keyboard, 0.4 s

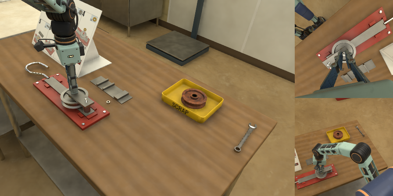R -234 535 695, -1 100 0, -45 0 89, 12. Base. Camera 619, 4 63 77, 100 -6 0

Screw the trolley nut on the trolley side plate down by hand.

> e50 x12
